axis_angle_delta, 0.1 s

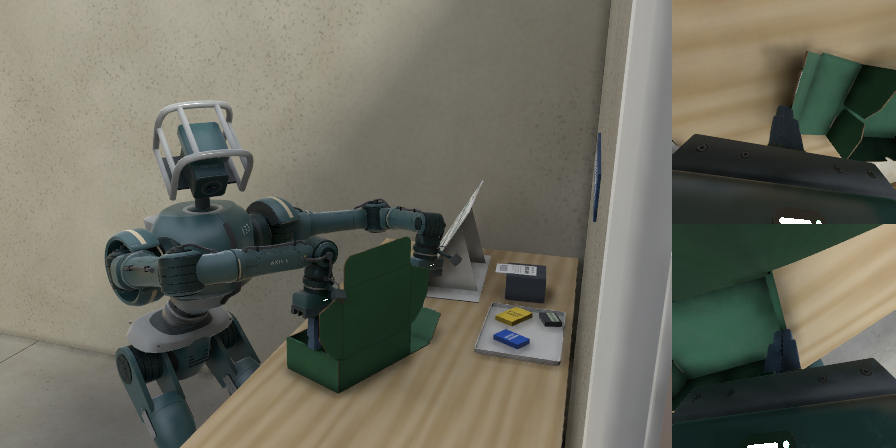R 447 -15 91, 2 -12 -99, -1 -99 12, 0. L 445 365 69, 1 -19 -98, 0 -98 19, 0. Base. Camera 1428 -951 768, -67 69 -28, 72 70 -1

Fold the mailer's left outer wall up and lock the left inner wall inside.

right position: 0.0 -0.1 -1.4; rotation: -0.12 0.99 0.02 0.4; gripper: 0.5
left position: 0.1 -2.5 1.3; rotation: -0.93 0.36 0.00 0.5; gripper: 1.5
base: 0.0 0.0 0.0
